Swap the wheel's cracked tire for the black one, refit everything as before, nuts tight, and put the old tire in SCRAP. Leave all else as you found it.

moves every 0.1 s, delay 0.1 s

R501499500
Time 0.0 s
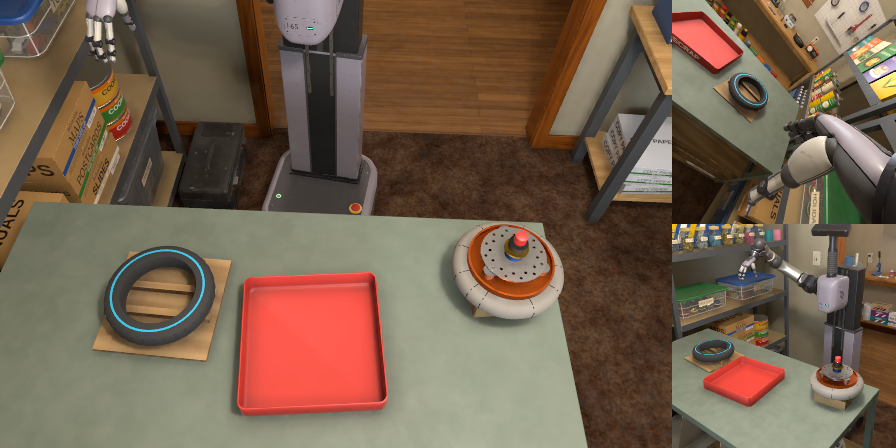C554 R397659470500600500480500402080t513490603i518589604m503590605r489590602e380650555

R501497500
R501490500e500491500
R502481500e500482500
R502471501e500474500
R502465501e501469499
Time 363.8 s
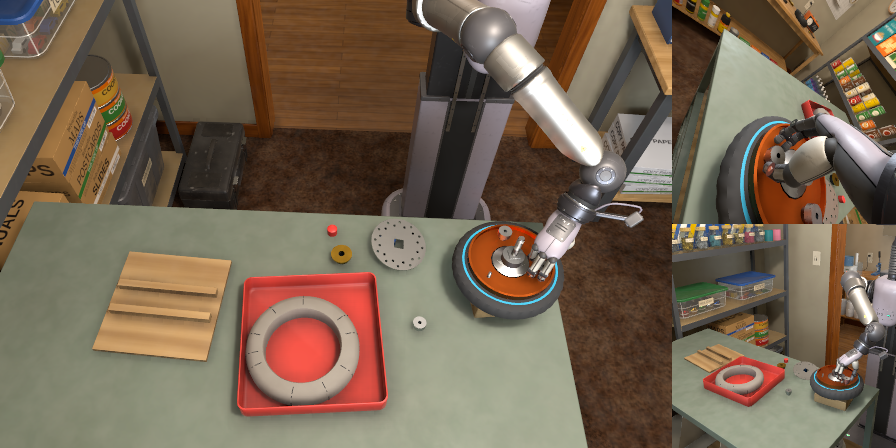C554 R594715380499600500438500422027t512519604i520559605m505559605r492534551e560639449

R500499504500425499500r500500501e437496502
R500499503500431500500r500500501e441510499
R500499502499438500500r500500502
R500499500499444500500e451537495
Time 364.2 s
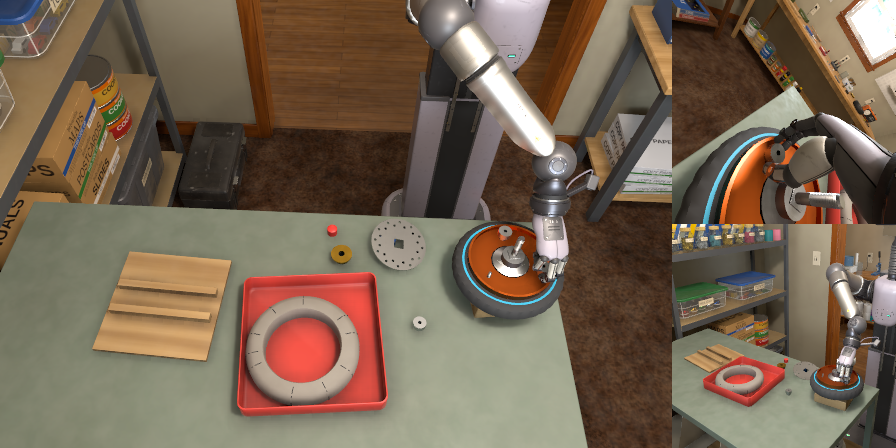C554 R594715382500600501514501401027t512519604i520559605m505559605r492534554e541635450

R500499499499447499500
R499499499499447500500
R498499499499444500500
R499499500499441500500i499499500m500499500
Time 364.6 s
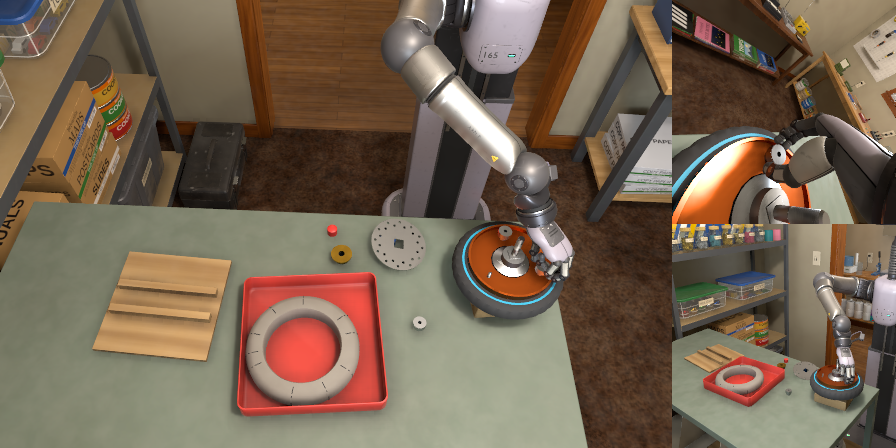C554 R594714382500600501567501426027t512519604i520559605m505559605r492534555e528647448

R500500500500441499500t500504501i499495500m500495500
R501500500500442499500i500495500
R501500501500445499500t500504500i500499500m500495500
R501500503499456499500t500501500i500498500m500499500
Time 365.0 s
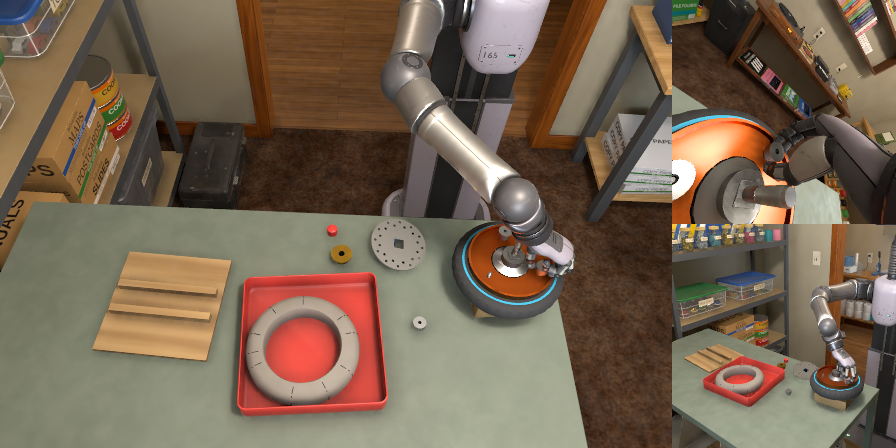C554 R593714381499600501598501478022t512521605i520557606m505556605r492534555e531662445

R500499504499471499500t501506498i499495499m500498499
R500499503499495499500t501513496i499492498m500495497r500500497
R500499502500518500500t501514496m500494497e471498503
R500498502500535500500t501515495i499492497m500493497
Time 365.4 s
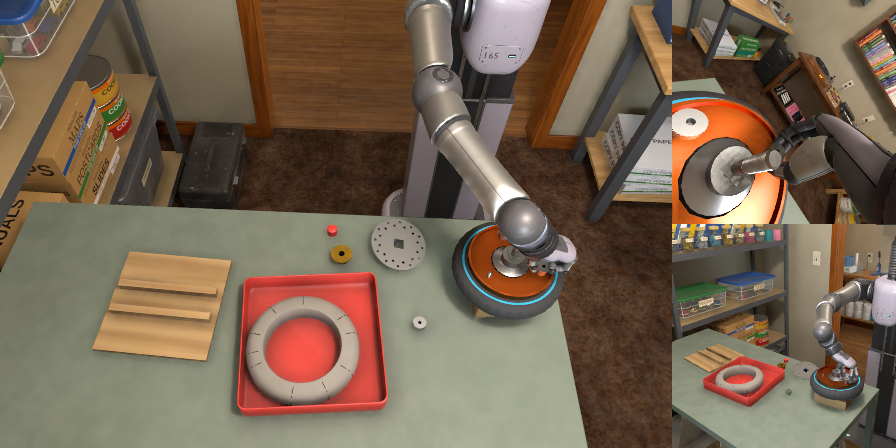C554 R593715381500600500599500515019t513523604i520555606m505554605r492534554e544665443

R500498502500547500500t502517494i499491497m500492497r500500498
R500498502499554500500t503518494r500500498
R501498502499558499500m499491496r500500498
R501498502499557499500r500500498
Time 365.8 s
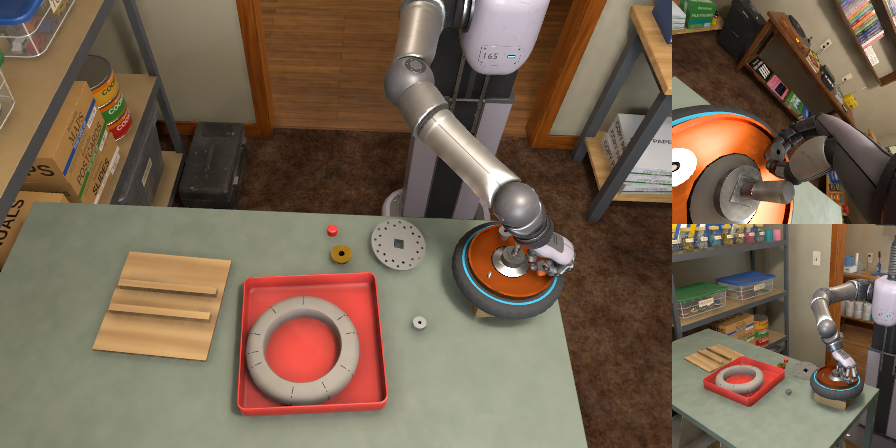C554 R593715381498600500596502472017t511525604i521555605m506554605r492534551e530661445

R502498502500556498500r500500498e512442509
R502498502500554498500
R502498502500554498500t504517494m500492497r500501498
R501498502499556499500e553454509
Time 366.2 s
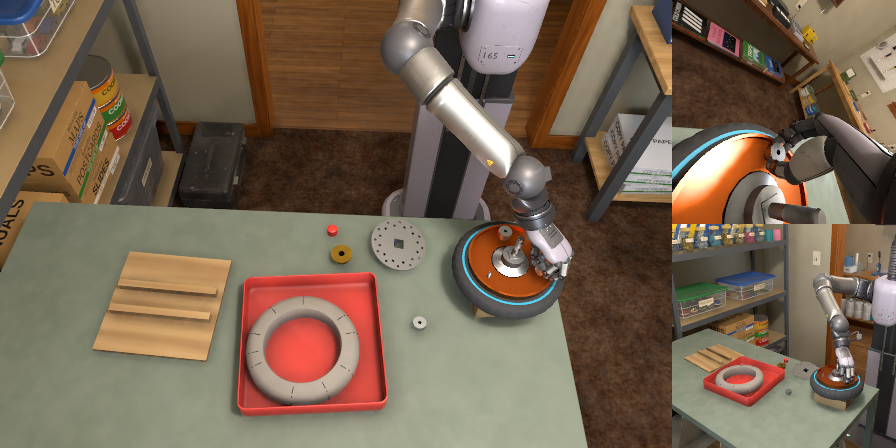C554 R593715381499600500562501422017t511524604i520555605m505554604r492534549e530644448

R501498501499562499500
R501498501499568500500
R501498500498572500500
R502498500499575501500e559515499
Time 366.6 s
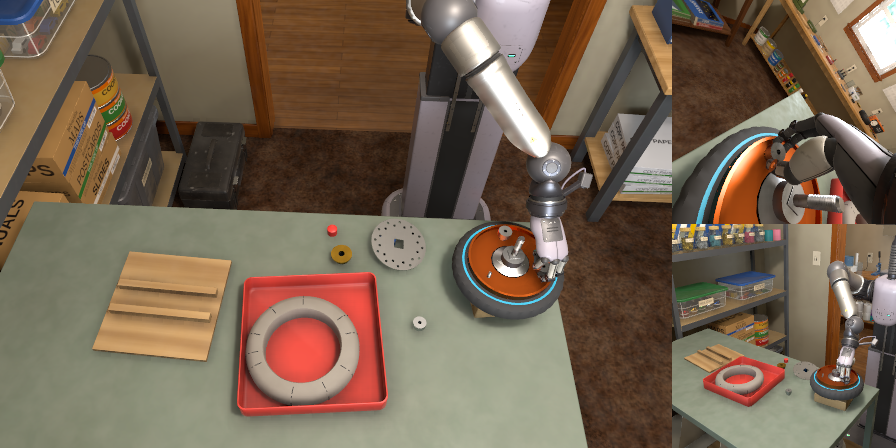C554 R593715381500600501504501400017t512525604i521555605m505554605r492535547e547631451

R502498500499576501500
R502498500499572500500
R502498501500562500500e540548492
R502498501500553500500t505520494r500501499
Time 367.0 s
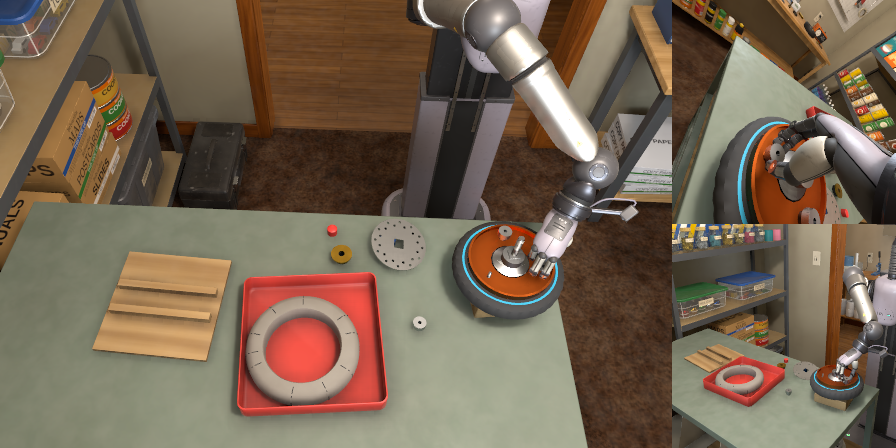C554 R593715381500600500431500428017t511523604i520553605m505553604r492535547e565638450

R502498501500546500500t505516496i499495499m500494498
R502498501500535500500t502506499i500498500m500498499r499500500
Rt500499500i500501500m500500499r500499501e514540500
R501499501501502499500t501498500i500502500m500501500
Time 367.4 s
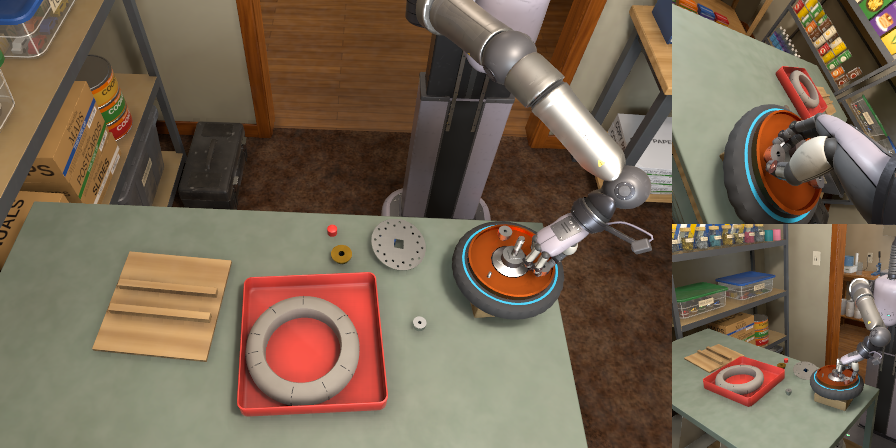C554 R594715381499600499404499473018t510523604i520554605m505554605r491536547e575654449

R500500502501485499500t501496500i500503500m500501500
R499500503501473499500m500501499
R500499503501467500500
R500499503501457500500m500502500
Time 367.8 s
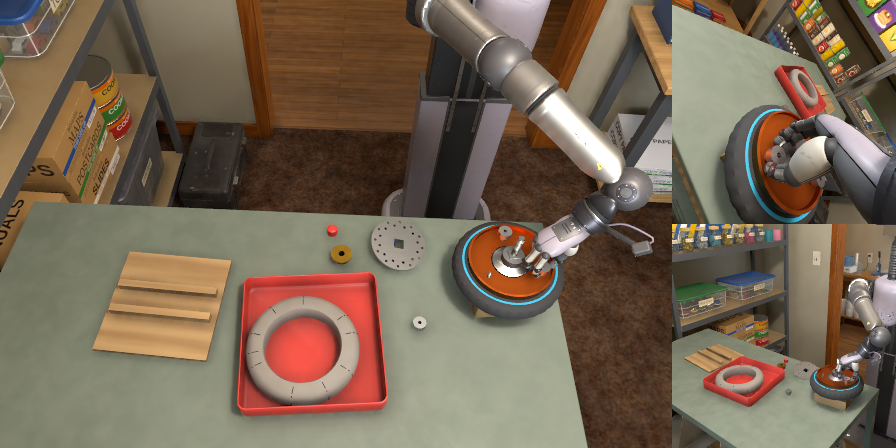C554 R594715381500600499406499467024t511520604i520557605m505556605r492535548e571653448

R501499503501445500500t501500500i500502500r500499504
R500500503501434500500m501502500e449460505
R500500504501428500500t501500500r500499505
R501500504501425499500m500501500e439482504
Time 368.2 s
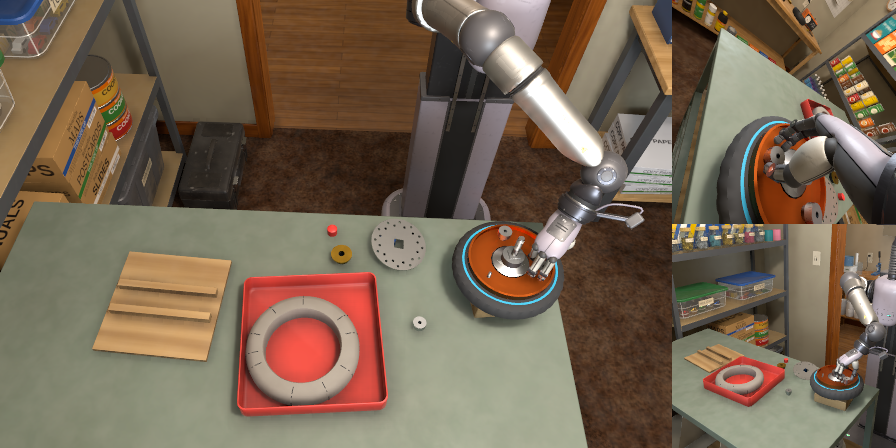C554 R594714380499600500436499423026t512519604i520558605m505558605r492534551e560640448

R501499504500425499500e438495503
R501499503500429499500r500500501e441508501
R500499502499436499500r500500501
R500499500499442499500r500500502e452535497
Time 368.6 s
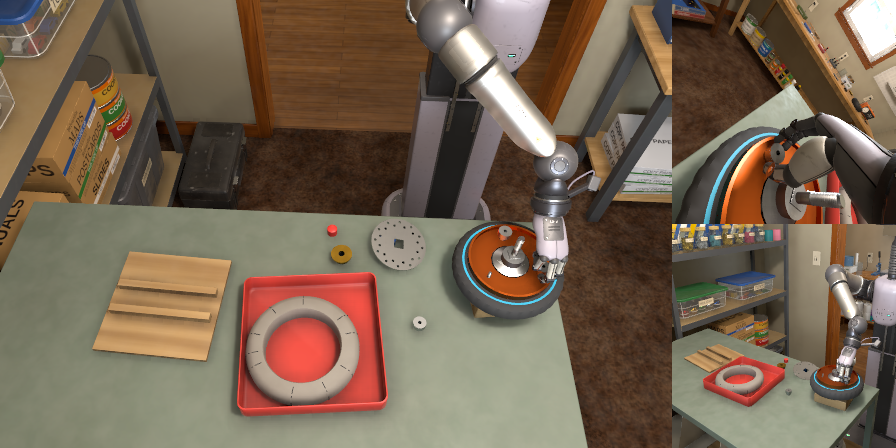C554 R594715382499600501512501401027t512519604i520559605m505559605r492534553e541636449

R500499499499445499500
R499499499499446500500i499501500e468557494
R499499499499444500500
R499500500499442500500i500499500
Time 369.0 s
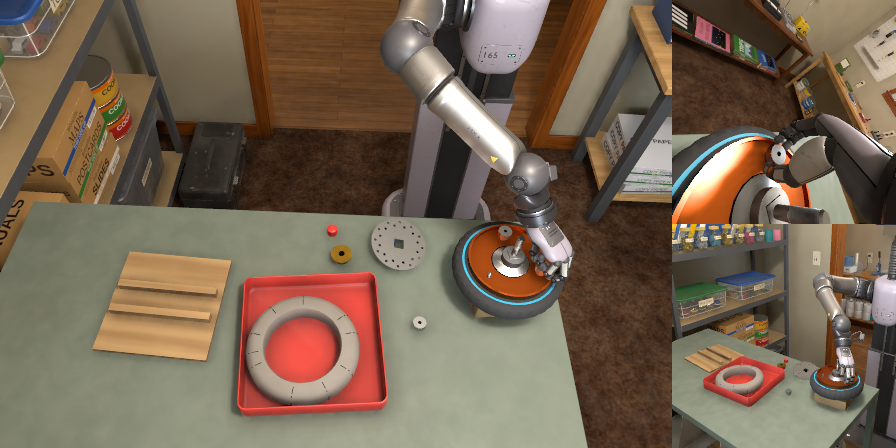C554 R594714381500600501567501426027t512519604i520559605m505559605r492534555e527648448

R499500500499441499500t500504500i500495500m501496500
R501500501499442499500
R501499501499445499500t500504500i500499500m500496500
R501499502500456499500t500503500m500496500
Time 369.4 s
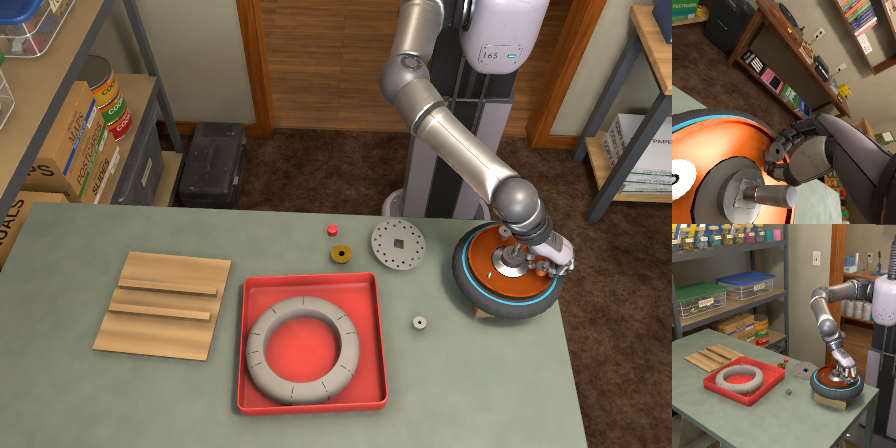C554 R593715381499600501598501478023t512522604i520558606m506557605r492534555e531662445

R501499503500471499500t500503500m500501500
R501499503500484499500t501504499i499495499m500498499
Rt501511497i499492498m500495498r500500498
Rt502512496i499492498m500494498
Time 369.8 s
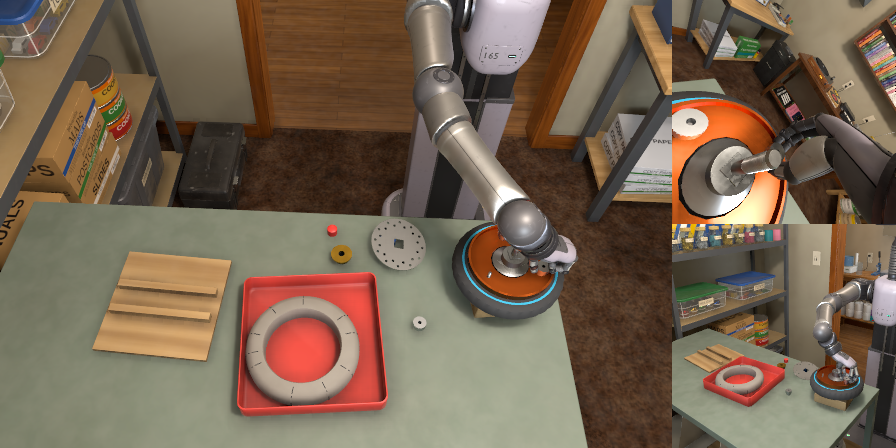C554 R593715381500600500599500517020t512523604i520557605m505556605r492534555e545666443

Rt502512497i499492498m500493498r500500497
hold
Rr500500498
Rt501513496r500500498
R500499501500511501500
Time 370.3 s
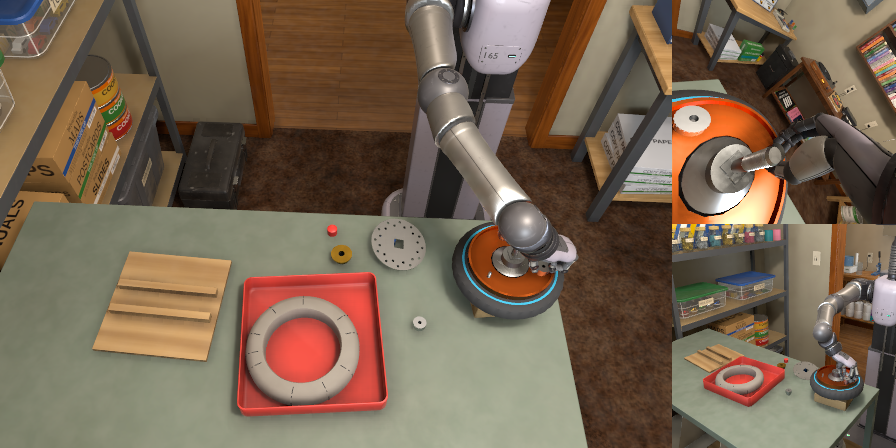C554 R594715381500600500598500519018t512524604i520555605m505554605r492534552e547666443

R500499501500525501500r500500498e459496505
R500499502500537500500
R500499502499546499500r500501498
R500499502499552499500t503514496i499492498m499493497r500501498
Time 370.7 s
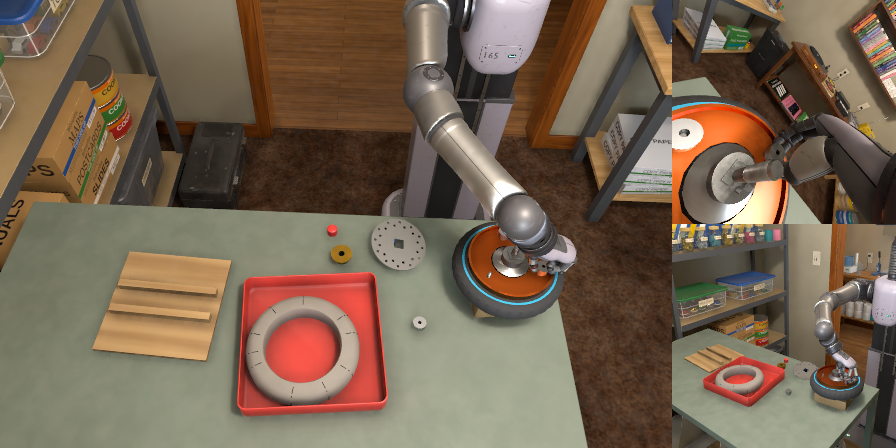C554 R593715381499600500600501500018t512524604i520555605m506554605r492534550e537665444

R500499502499557499500t503516495i499491498m499492497
R501499502499557499500t503518494i499490497m499491496r500501499
R501499503500556499500
R501499503500554498500m500492497r500501499e527440508
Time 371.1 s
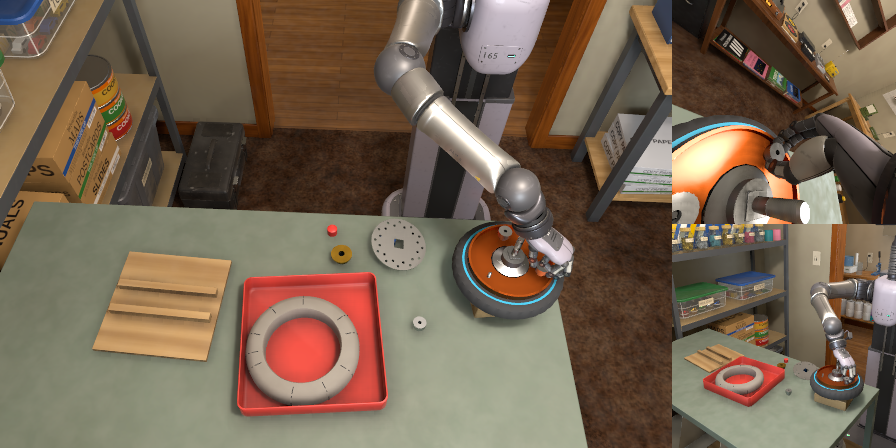C554 R593715381498600500583501444017t512524604i520555605m505554605r492535548e526654447

R501499502500553498500
R501499502500556499500e549455508
R501499501499562500500
R501499501499568500500
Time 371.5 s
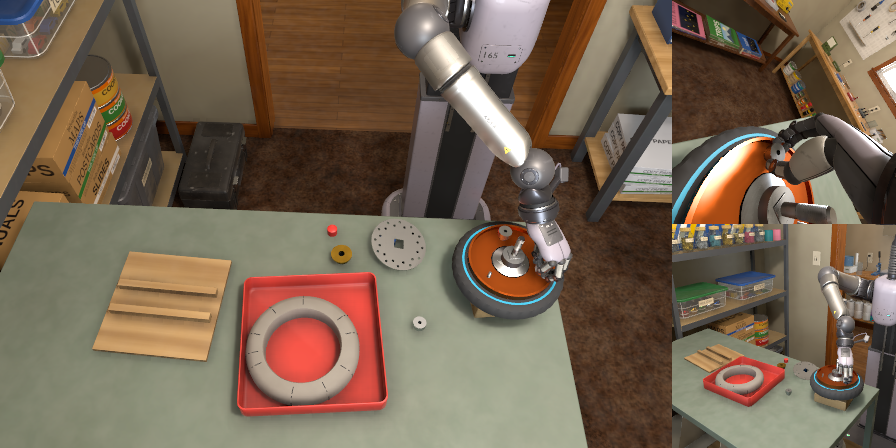C554 R593715381500600501539501408017t512525604i520555605m505554605r492536547e536637450

R501498501498572500500e560498501
R501498500498575500500
R501499500499575501500
R501499500499572501500
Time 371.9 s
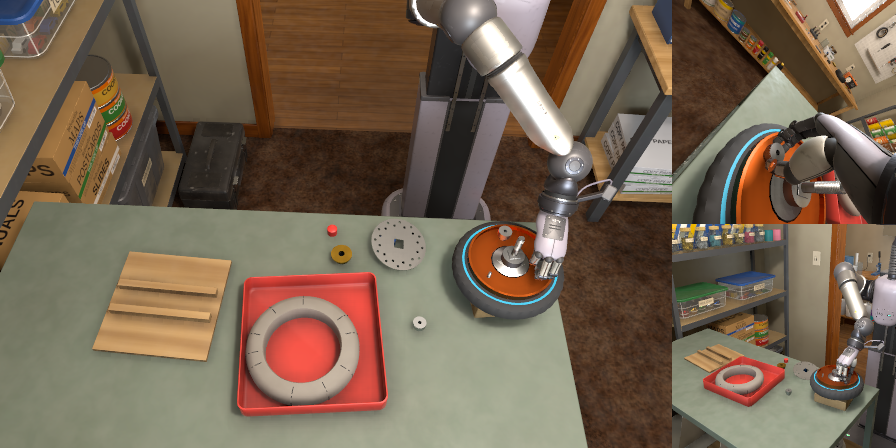C554 R593715381500600500466501406017t512524604i521555605m505554605r492536547e555633451

R502499501500563500500
R502499501500554500500
R502499501500547500500t504517494i499494498m500494497
R502499501500535500500t502507498i499498499m500497499e527554500
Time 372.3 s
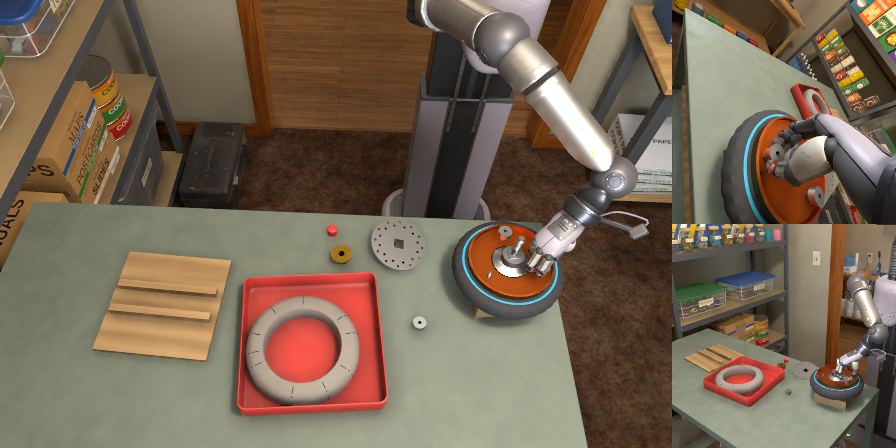C554 R593715381500600500412500452017t511523604i520553605m505553605r492536547e570645449

R502499501500522499500t501499500i500501500m500501500
R501499501500503499500t501498500i500502500m500501500e496508496
R500499501501486499500t501496500i500502500m500501499
R500499502501474500500t501497500i500503500m500502499
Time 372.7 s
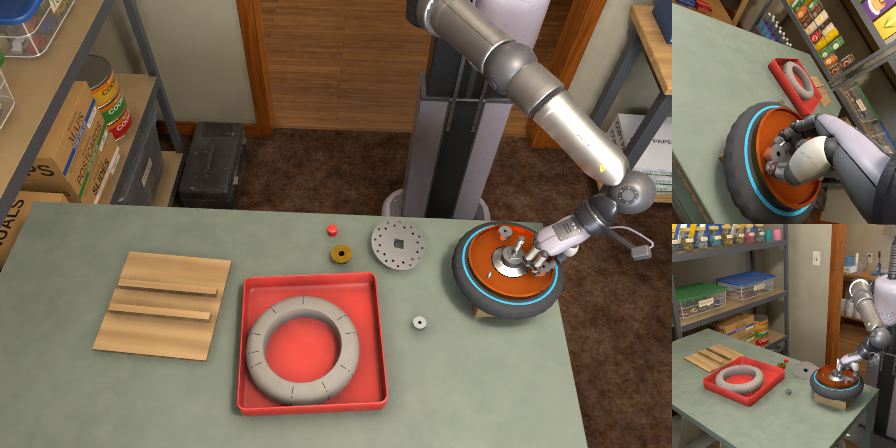C554 R594715381500600499402499479021t511522604i520555605m505556605r492536547e576658449

R500499502500467500500
R501499502500458500500m500502500r500499501e464460500
R501499502500446500500i500501500r500499504
R501499503501435500500t501500500i500501500m500502500r500499505
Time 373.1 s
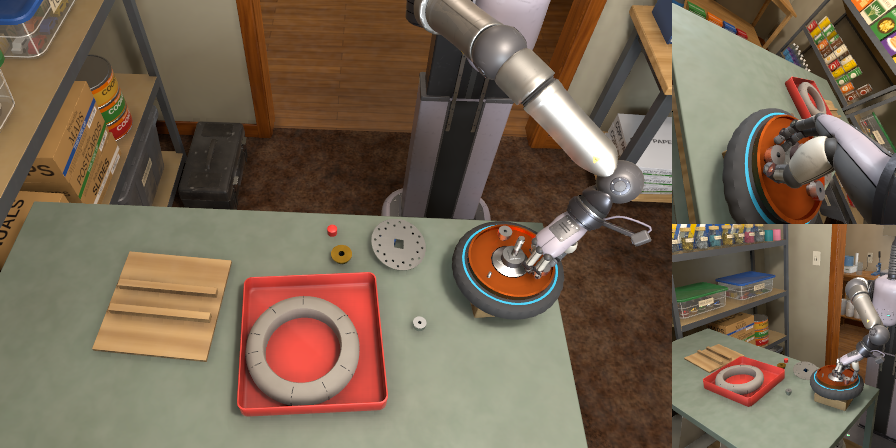C554 R594715381499600499414499449026t511519604i520558605m505558604r492536547e567646448

R500499504501428500500r500499505e443468505
R500500504501426499500r500499504e439481504
R501500504501425499500e438494503
R501499503500429499500e442507501
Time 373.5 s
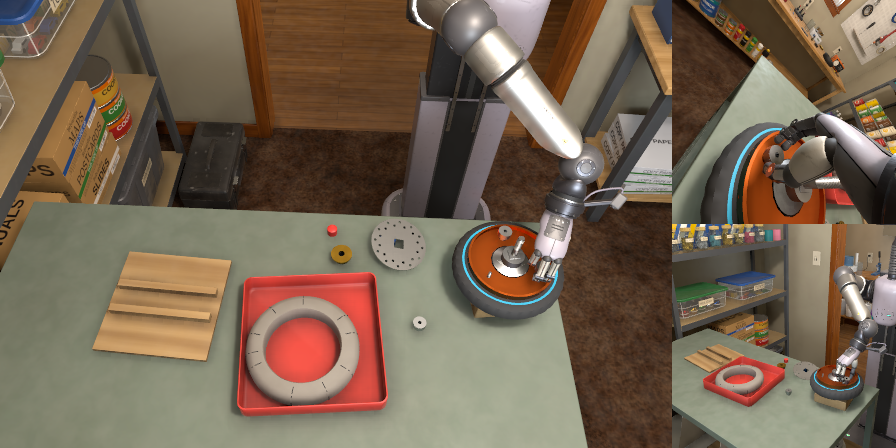C554 R593715381499600500470500405028t512519604i520559605m505560604r492534553e551636449

R501499502499436499500m500500501r500500501
R500499500499442499500r500500501
R500499499499446500500e458546495
R499499499499447500500
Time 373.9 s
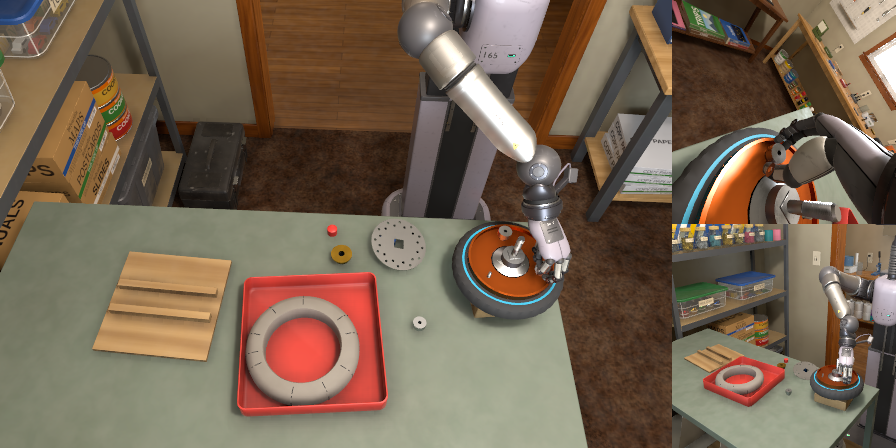C554 R594715382500600501541501409028t512519604i520559605m505560605r492534555e534639449

R498500499499445500500
R498500500499442500500
R500500500499441499500t500504501i500496501m500495500
R501499501499442499500
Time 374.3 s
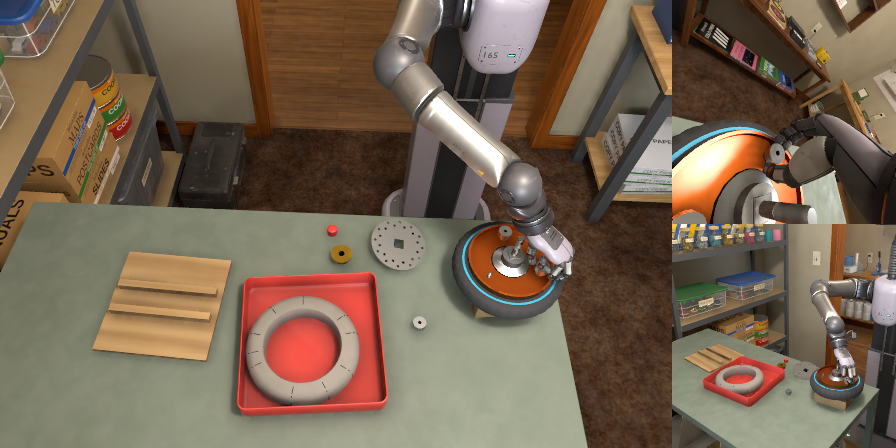C554 R593715381499600501584502446028t512519604i520559605m505560605r492534555e526656447

R502499501500444499500t500504500i500495500m500494500
R502499502500453499500t500501499i499497499m500499499
R501499503500468499500t501505498i499494498m500498498
R500499502499490499500t501513497i499492498m500495498r500500498
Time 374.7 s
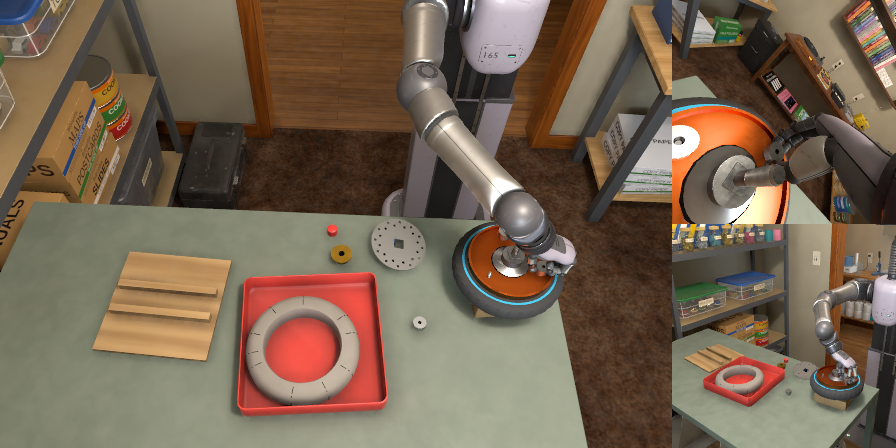C554 R593715381499600500600501503020t513522604i520556606m505554605r492534555e539665443

R499499502499514500500t501517495i499492498m500493498e475500503
R499499502500531500500t501514496i499494498m500496498r500500497
R500498502500543500500i499493498m500495498
R501498502499551500500t503514496i499492498m500493498r500500498
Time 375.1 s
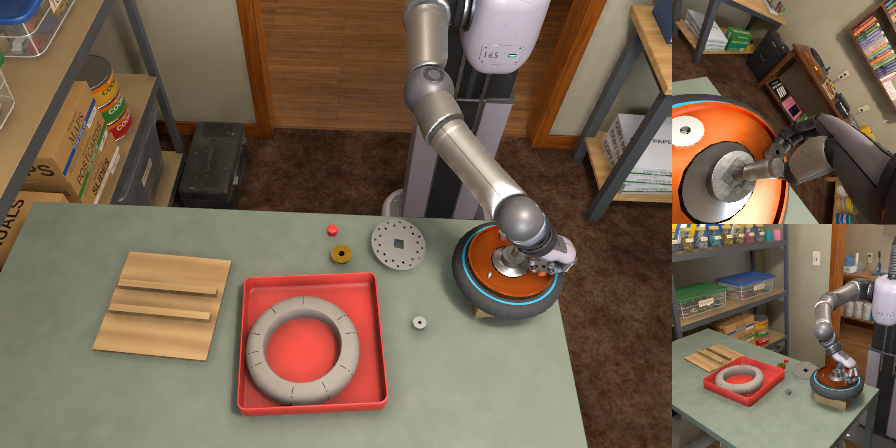C554 R593715381499600500600501502018t512524604i520555605m505554605r492534553e538665444

R501499502499556499500t503516495i498490497m500492497r500500498
R501499502499557499500t503518494m499491497r500500498
R502499503500556498500i498490497r500500498
R502499502500555498500r500500498
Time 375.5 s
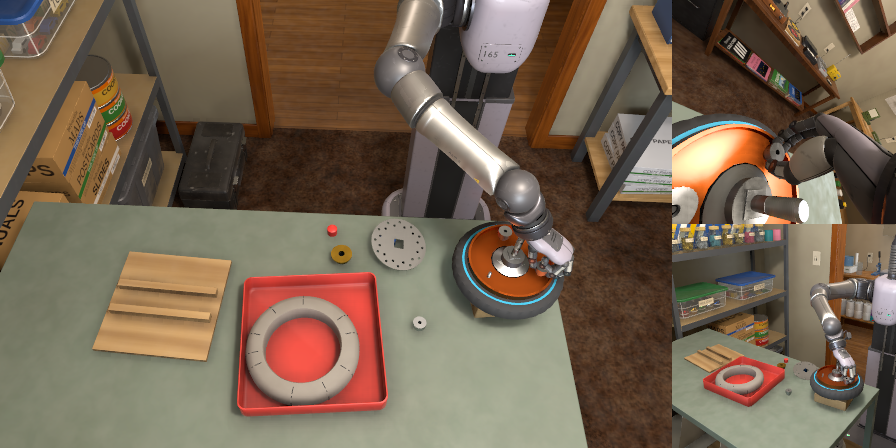C554 R593715381498600500585501447017t512524604i520554605m505554605r492534550e526656447

R502499502500554498500m500492497r500501498
R501499502500555499500
R501499501500560499500
R501499501499566500500
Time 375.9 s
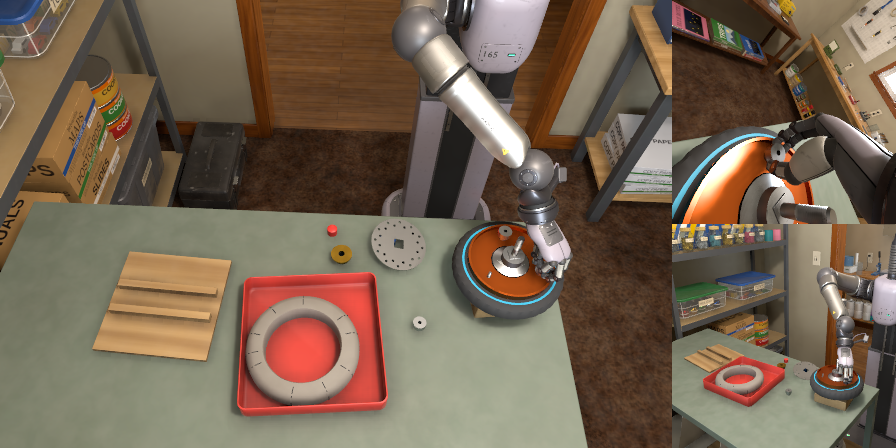C554 R593715381500600501542501409017t510524604i520554605m505554605r492535548e535638449

R501498500499572500500t505518494r500501499e561495503
R501498500498575501500
R501498500499576501500
R502499500499574501500e554539494
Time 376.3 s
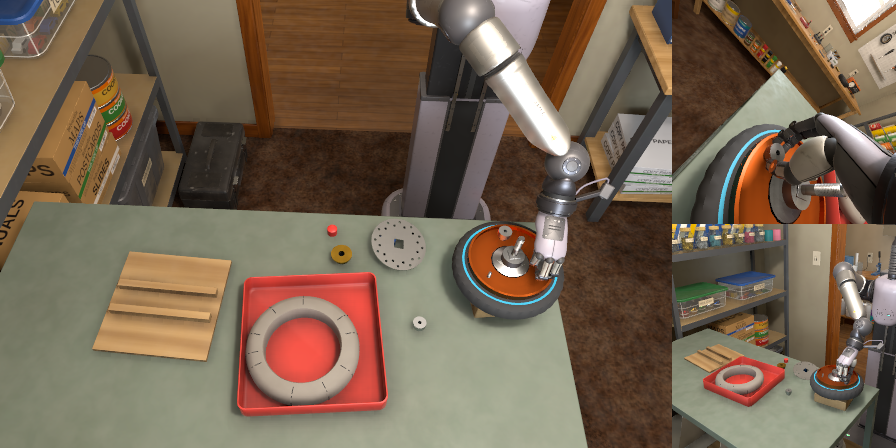C554 R593715381500600501470501405017t511524604i521554605m505553605r492536547e554633451

R502499500500565500500
R502499501500555500500
R502499501500548499500t506520494i498493498
R503499501500538499500t504510498i499497499m500497499
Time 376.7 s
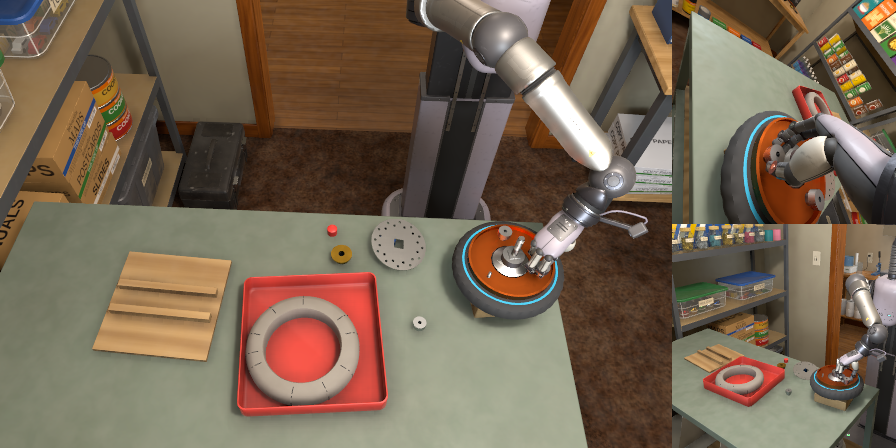C554 R593715381500600500414499449017t510523604i520552605m505553605r492536547e569645449

R502499501500526499500t501500500i501500500m500499500e521545501
R501499501501509500500t500498500i501501500m500501500
R501500502501492500500t500497500i500502500m500501499e485492495
R501500502501479500500t501496500i500504500m500503499
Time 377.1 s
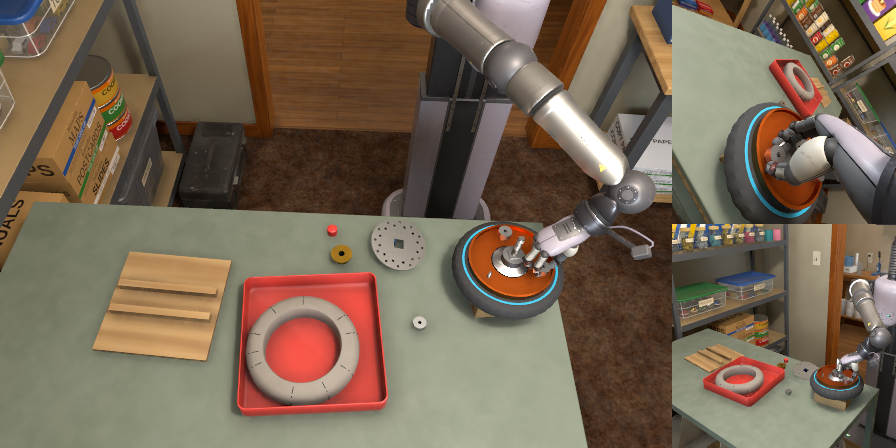C554 R594715381500600499402499479020t510522604i521554605m505555606r492536547e576658449

R501500503501471499500
R501499503501464499500
R501499503501452499500t501500500i500502500m500502500r500499503
R500499503500440500500i499502500r500499504e452459503
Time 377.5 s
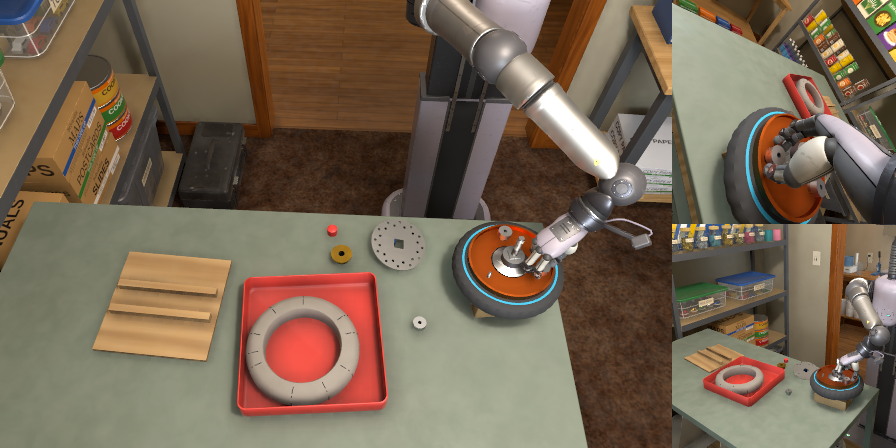C554 R594715381500600500411499454027t511518604i521557605m505558605r492536547e568649448

R500499503500431500500t501501500r500499504
R500499504501427500500r500499505e440476504
R501499504501425500500t501500500r500499504e439488504
R501500504501427500500e440502502
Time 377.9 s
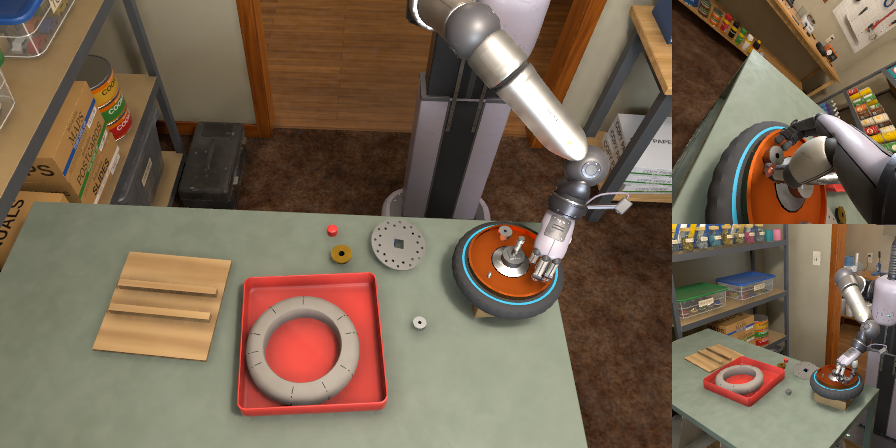C554 R593715381499600500460500408028t512519604i520559605m505559605r492534552e553637449

R501500502500433499500t501500500e446513501
R501499501499440499500r500500501
R500499500499445499500
R500499499499447499500e463550495
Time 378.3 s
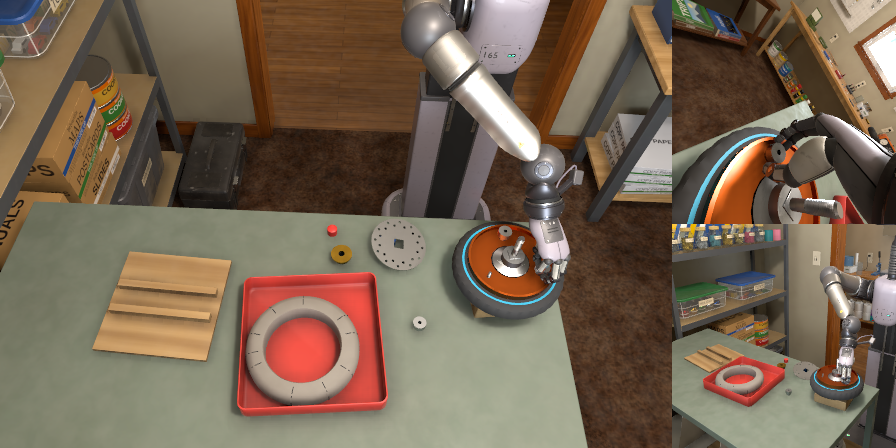C554 R594715382499600501534501406028t512519604i520559605m505559605r492534555e535639449

R500499499499446500500
R499499499499443500500
R498499500499441499500t500503500i500497500m501498500
R499500501499441499500t500504500i500495500m501496500
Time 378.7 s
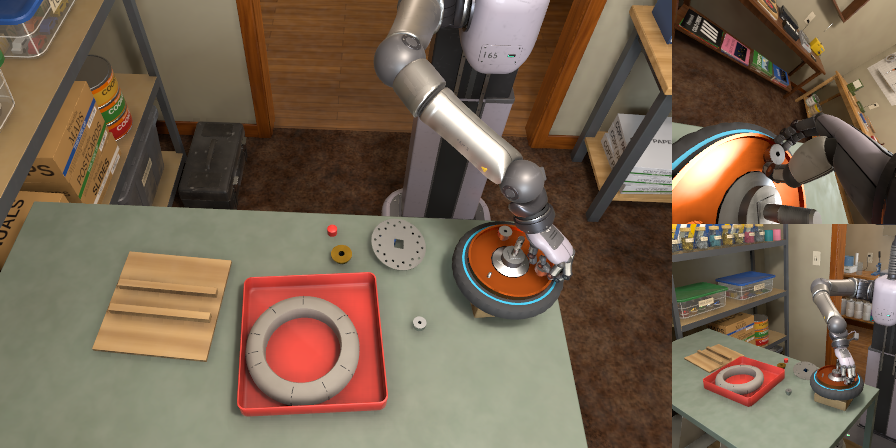C554 R594715381499600501580501440028t513519604i520559605m505559605r492534555e526654447

R501500501500443499500t500504500i500495500
R502500501500447499500t500504500i500500499m500496500
R502499502500460499500t500504500i500500499m500496500
R501499503499475499500t500502499i500496499m500499500
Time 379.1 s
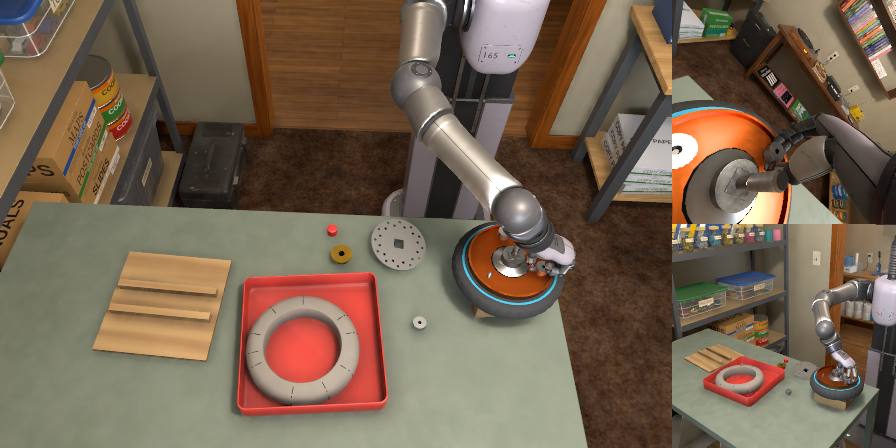C554 R593715380499600500600501497021t513523604i520557606m506555605r492534555e537665444

Rt501509498i499492499m499497499r500500498
Rt501516495i499490498m499494497
Rt501513497i499493499m500495498r500500497
Rt502514496i499492498m500495498
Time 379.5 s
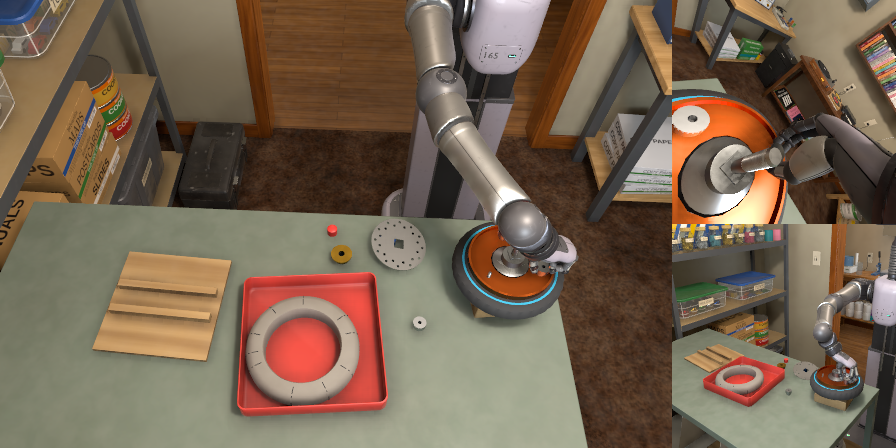C554 R594715381500600500598500518018t513524604i520555605m505554605r492534554e546666443

Rt502516495i499491498m500494498r500500498
R500499502500500500500t502518494i499490497m500493497r500500498
R500499502500502500500r500500498
R500499501500514500500t502519494i498489497m500491497r500500498
R500499501500528500500r500500498e456495504
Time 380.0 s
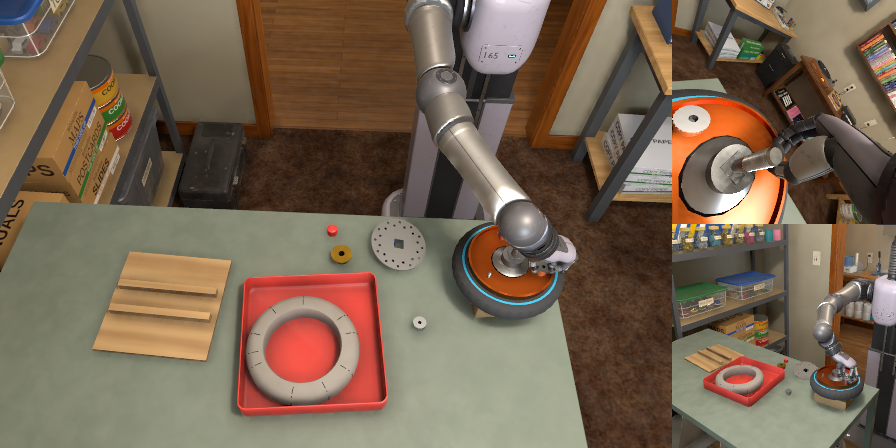C554 R593715381500600500598500518017t512524604i521555605m505554605r492534550e546666443

R500499502500540500500
R500499502500551500500e448482512
R501499502500558499500t504519494r500501499
R501499502499559499500
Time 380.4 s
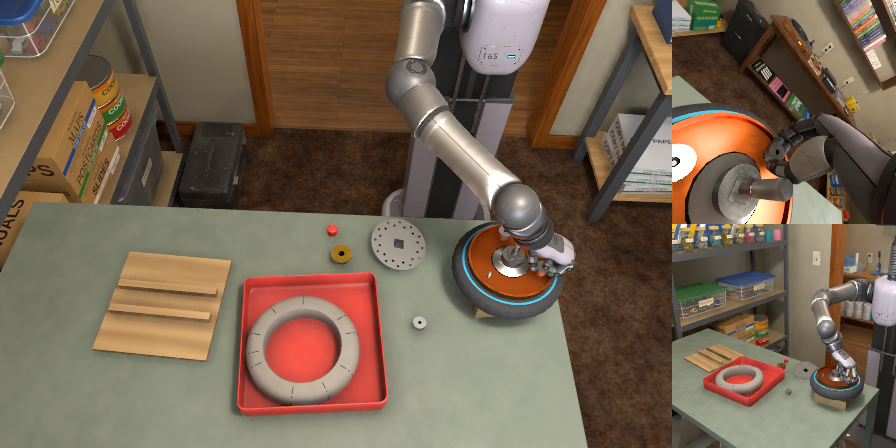C554 R593715381498600500597502475017t511525604i521555606m505554605r492534548e532663445

R501499503499556498500
R502499503499553498500
R502499503500552498500t504518494m500492497r500501499
R502499502500553499500e543449507
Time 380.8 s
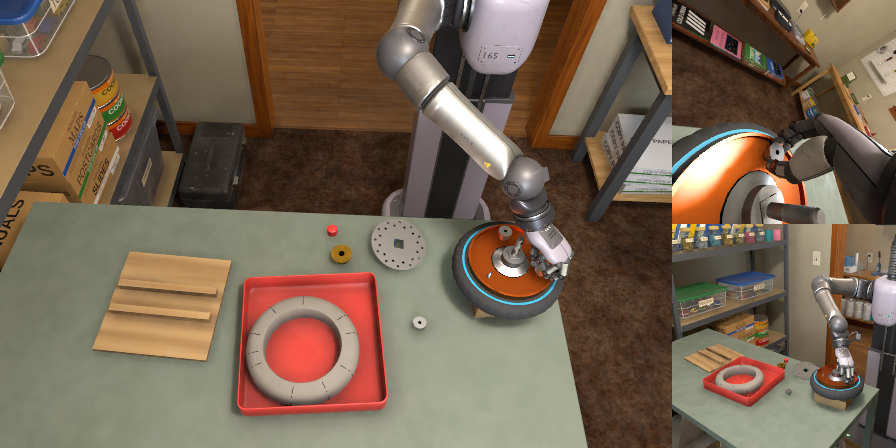C554 R593715381499600500565500424017t511525604i520554606m505553605r492535548e527649448

R502499502500557499500t506517495m500493497
R502499502500561500500
R502499501499566500500t506516495i498490497r499501500e556488502
R502499501499569501500
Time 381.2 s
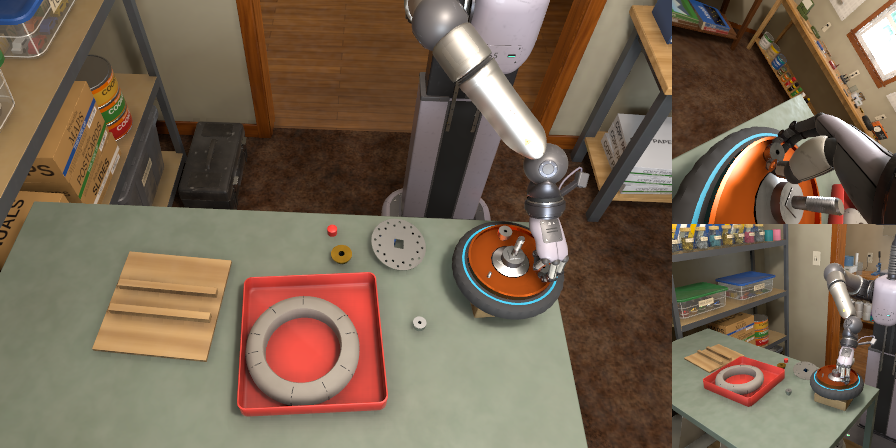C554 R593715381500600501509501400017t511525604i520555606m505554605r492536547e541634450

R503499500499571501500
R503499500499572501500t505518494i498489496e553529495
R503499500499572500500t505520493
R503499500499566500500t503514496i499494498m500496498
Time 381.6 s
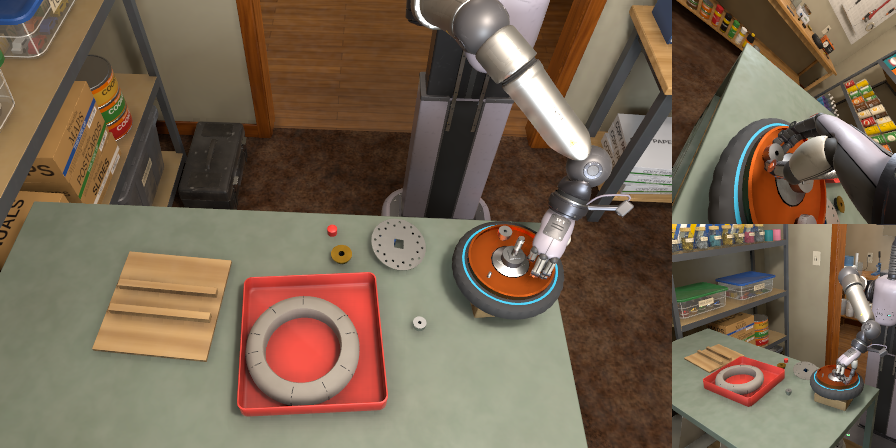C554 R593715381500600500438500422017t512523604i520553605m505553605r491536547e559637450

R503499501500548500500t501504499i500499500m500499500
R503499501501522500500t501500500i500502501m500501500
R502499501501489500500t502498500i500504500m500502500
R502499501501461500500t503497500i500504500m500503499e472468502
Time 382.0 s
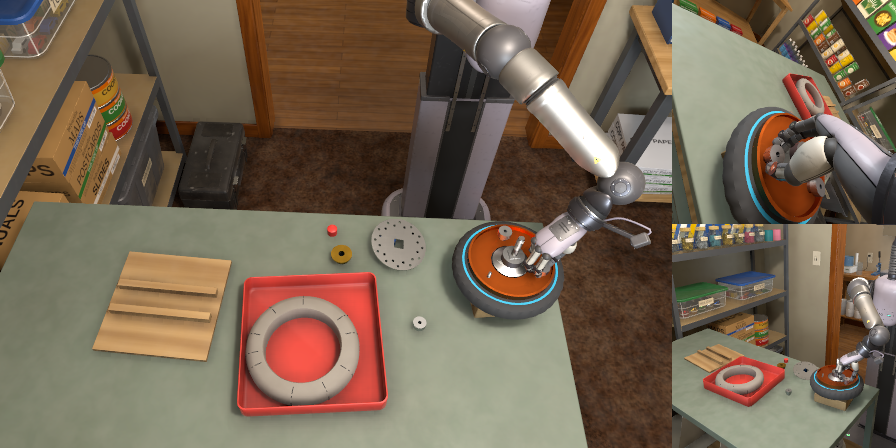C554 R593715381500600499409499458021t510521604i520554606m505555605r491536547e570648449

R501499502501443500500t502497500i500505500m500503500
R501499504501435499500m500503500
R501499504501432499500t501499500e449470505
R501500504500431499500e446481504
